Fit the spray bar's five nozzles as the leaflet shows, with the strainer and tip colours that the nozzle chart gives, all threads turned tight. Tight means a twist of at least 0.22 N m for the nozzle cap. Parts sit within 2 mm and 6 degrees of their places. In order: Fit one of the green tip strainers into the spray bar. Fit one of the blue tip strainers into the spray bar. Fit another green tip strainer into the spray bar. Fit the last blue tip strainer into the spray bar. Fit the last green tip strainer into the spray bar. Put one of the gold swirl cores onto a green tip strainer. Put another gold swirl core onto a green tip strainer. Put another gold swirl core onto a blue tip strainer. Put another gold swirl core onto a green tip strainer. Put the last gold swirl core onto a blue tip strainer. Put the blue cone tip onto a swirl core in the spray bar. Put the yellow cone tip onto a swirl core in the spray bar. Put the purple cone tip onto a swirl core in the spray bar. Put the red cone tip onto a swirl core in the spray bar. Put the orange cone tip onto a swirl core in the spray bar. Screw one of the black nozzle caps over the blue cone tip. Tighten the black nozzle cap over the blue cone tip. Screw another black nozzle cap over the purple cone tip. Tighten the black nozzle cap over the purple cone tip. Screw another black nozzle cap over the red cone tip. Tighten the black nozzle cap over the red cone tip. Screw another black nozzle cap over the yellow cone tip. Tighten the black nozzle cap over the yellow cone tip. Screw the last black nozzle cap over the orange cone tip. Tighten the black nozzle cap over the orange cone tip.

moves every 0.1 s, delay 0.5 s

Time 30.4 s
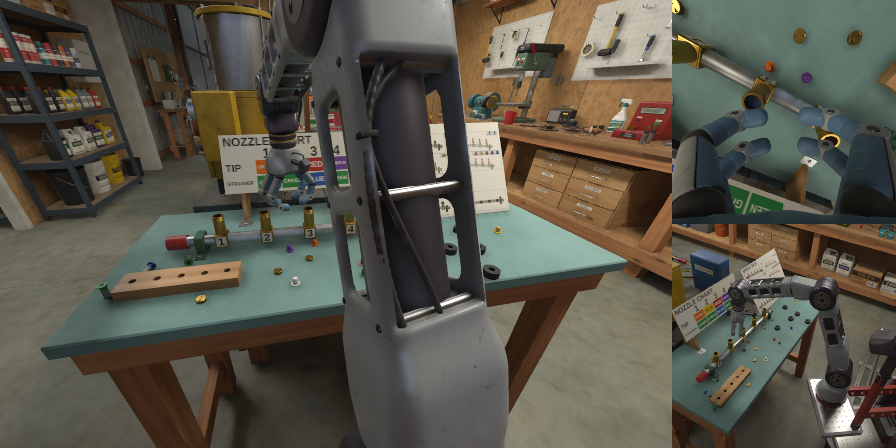C528 R471564401501600507426506433029t518477630i518522631m482522631r482477631e507482313 E453527

R451512470500500502500
R451514470
R451514470500500502500
R451514470
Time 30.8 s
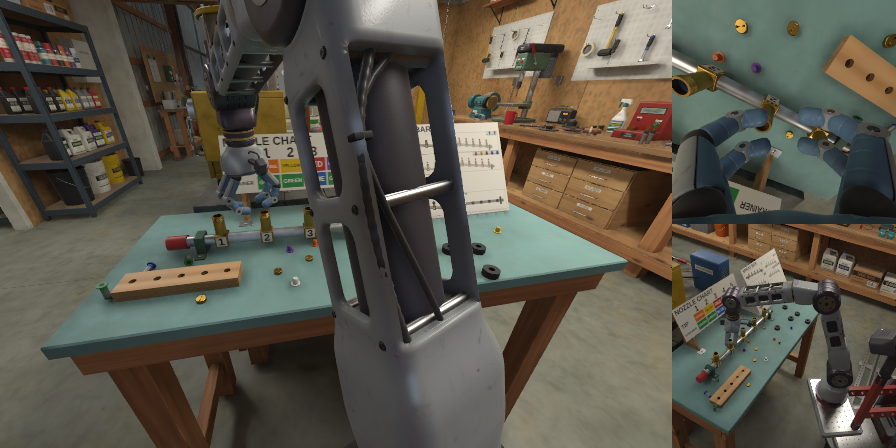C528 R449562388500600507426505433029t518477630i518522631m482522631r482477631e501481307 E453527

R452514470499500502500
R451514471499500502500
R451514471
R451514470500500502500
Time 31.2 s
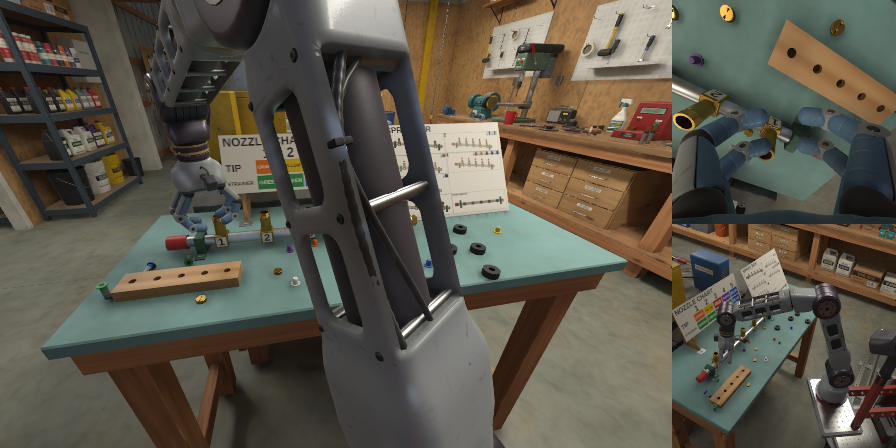C528 R429567375498600507426504433029t518477630i518522631m482522631r482477631e494482305 E453527

R453514471
R459512475
R466510480
R477506486500500502500
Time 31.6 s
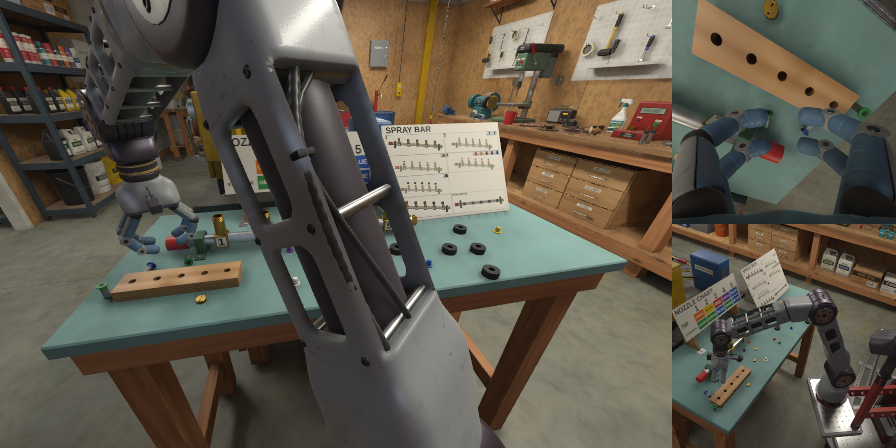C528 R409573363497600507426502433029t518477630i518522631m482522631r482477631e484485304 E453527

R486504491
R494501496
R497501498
hold
